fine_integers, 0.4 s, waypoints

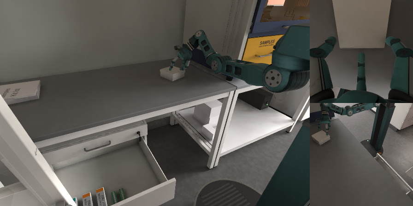R 719 7 930, 20 7 -98, -23 -97 -12, 84, tips 0 -76 153, 65 37 154, 1 0 145. Camera -228 656 1338, 77 -36 -52, -43 -90 0
71864,706,92979,-30106,3761,-2881,8434,0,-7623,15340,6450,3724,15388,60,-35,14532

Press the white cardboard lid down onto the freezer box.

73204,1272,92768,-29967,5503,-3182,7407,0,-6582,15352,5939,3460,15391,30,-59,14531
